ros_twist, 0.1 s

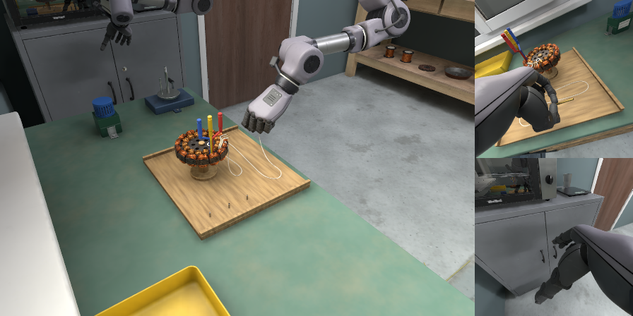R 499 -439 142, 44 -37 -82, -64 -77 0, 96, tips 15 -12 123, 26 105 124, 5 106 125, -16 106 122, -40 102 103. L 346 340 79, 0 -25 -97, -99 -14 3, 0, tips 15 -38 108, 21 -50 110, 5 -44 68, -12 -41 60, -27 -39 55. Base. Camera 825 972 556, -45 -68 -58, -83 55 0

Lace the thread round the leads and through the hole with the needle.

right_twist: {linear: {x: 0.000, y: 0.000, z: 0.000}, angular: {x: 0.00, y: 0.00, z: 0.00}}
right_gripper: {position: 0.096}
right_thumb: {thumb_x: 0.000, thumb_y: 0.000, thumb_z: 0.000}
right_index: {index_x: 0.000, index_y: 0.000, index_z: 0.000}
right_middle: {middle_x: 0.000, middle_y: 0.000, middle_z: 0.000}
right_ring: {ring_x: 0.000, ring_y: 0.000, ring_z: 0.000}
right_little: {little_x: 0.000, little_y: 0.000, little_z: 0.000}
left_twist: {linear: {x: 0.076, y: 0.009, z: 0.256}, angular: {x: -0.07, y: -0.05, z: 0.27}}
left_gripper: {position: 0.000}
left_thumb: {thumb_x: 0.000, thumb_y: 0.000, thumb_z: 0.000}
left_index: {index_x: 0.000, index_y: 0.000, index_z: 0.000}
left_middle: {middle_x: 0.000, middle_y: 0.000, middle_z: 0.000}
left_ring: {ring_x: 0.000, ring_y: 0.000, ring_z: 0.000}
left_little: {little_x: 0.000, little_y: 0.000, little_z: 0.000}
cmd_vel: {linear: {x: 0.000, y: 0.000}, angular: {z: 0.00}}
